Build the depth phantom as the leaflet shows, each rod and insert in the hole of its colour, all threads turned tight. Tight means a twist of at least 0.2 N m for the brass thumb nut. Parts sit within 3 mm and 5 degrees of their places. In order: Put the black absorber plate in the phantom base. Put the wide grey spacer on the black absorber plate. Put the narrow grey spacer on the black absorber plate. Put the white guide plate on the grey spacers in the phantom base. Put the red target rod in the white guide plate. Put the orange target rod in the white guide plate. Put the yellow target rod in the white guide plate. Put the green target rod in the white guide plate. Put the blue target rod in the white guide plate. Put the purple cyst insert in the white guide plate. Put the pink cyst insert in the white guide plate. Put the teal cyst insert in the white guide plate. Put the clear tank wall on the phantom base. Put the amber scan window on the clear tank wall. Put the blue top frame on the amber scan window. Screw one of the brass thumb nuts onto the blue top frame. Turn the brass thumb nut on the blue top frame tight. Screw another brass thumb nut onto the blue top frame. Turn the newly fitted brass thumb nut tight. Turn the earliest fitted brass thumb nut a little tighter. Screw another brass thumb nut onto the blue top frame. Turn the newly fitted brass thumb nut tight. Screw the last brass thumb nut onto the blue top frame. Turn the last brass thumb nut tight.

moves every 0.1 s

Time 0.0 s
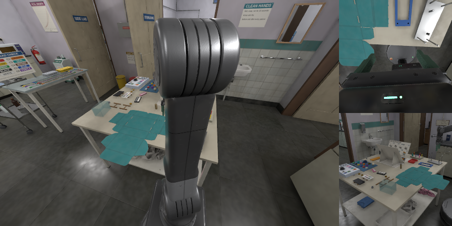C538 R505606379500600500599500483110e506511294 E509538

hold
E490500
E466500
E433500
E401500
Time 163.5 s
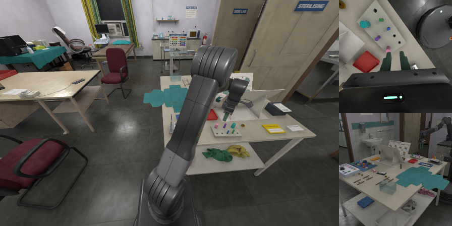C540 R591629386499600500447500415022e531527332 E496540

R551504494500511499500
R547513495500510499500
R535524497500508499500
R519534498
R506533499
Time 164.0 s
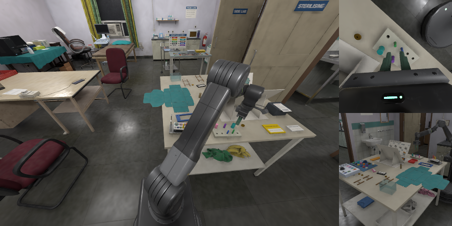C540 R614637384500600500433500426022e546538338 E496540

R500524499
R498512499501501500500
R498504499
R499500499500500500500
hold
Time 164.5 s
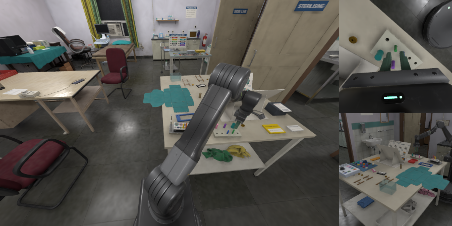C540 R615646384500600500432500426022e548541339 E496540

hold
hold
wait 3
R498508500
R497517500
R498521500
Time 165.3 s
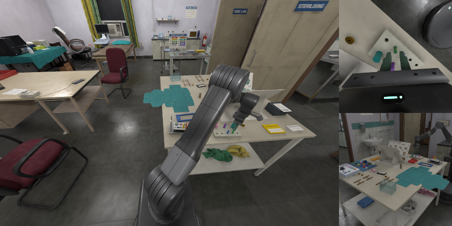C540 R615651384500600500433500426022e549542340 E496540

R499519499
R499516499
R499512499
R499506499
R499502499
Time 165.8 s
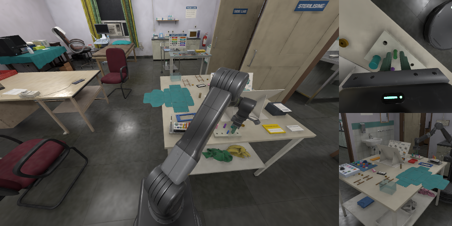C540 R615658384500600500433500426022e551545343 E496540

hold
hold
R499499499500500500478
hold
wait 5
R500498499
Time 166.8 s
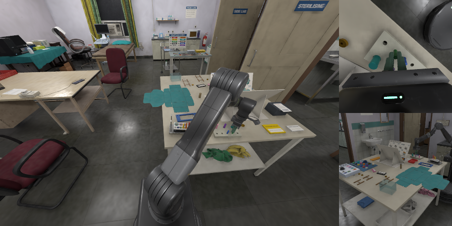C540 R614658384500600500433500426009e551546343 E496540

R500495499
R499488499
R499480499
R499465499
R499451499
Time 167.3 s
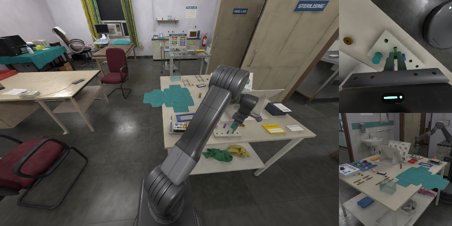C540 R615649384500600500433500426009e548542340 E496540

R499443499
R497443499
R488449500500498500500
R475457501500495500500
R459474502500492500500
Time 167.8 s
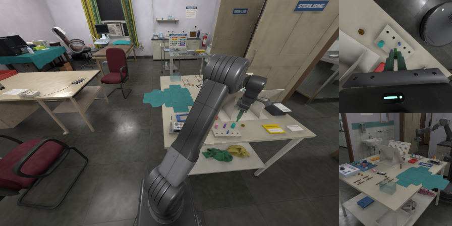C540 R610622384500600500435500424009e539531333 E496540

R448489503500489500500
R443498504500488500500
R443500504500489500500
R443500503500489500500
R443499503500488501500
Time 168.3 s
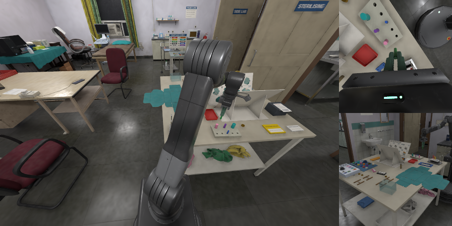C540 R581620387501600500452501412009e521521327 E496540

R442499504500488501500
R443499504500489501500
R443499503500489500500
R443499503500489500500
R442499504500488500500
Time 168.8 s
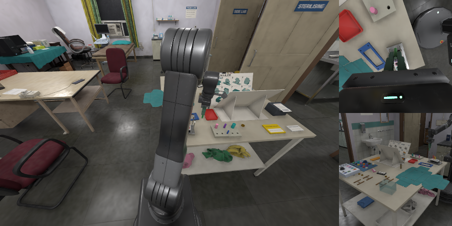C540 R551620389501600500472500404009e507516320 E496540

R443500504500488501500
R443500504500489501500
R446504504500489501500
R458520502500492501500
R474537501500495501500
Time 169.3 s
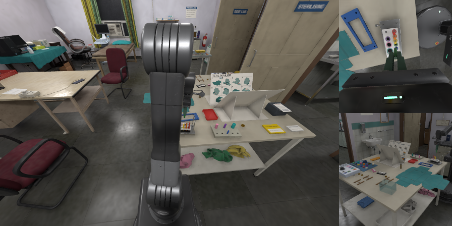C540 R523623392501600500491500400009e498514318 E496540

R488546501
R496544501501499500500
R500533499
R500520499
R500508499
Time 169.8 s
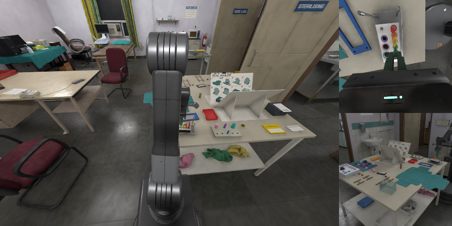C540 R520643392500600500494500400009e498519329 E496540

hold
hold
hold
R500500499
R500502499
R501506498
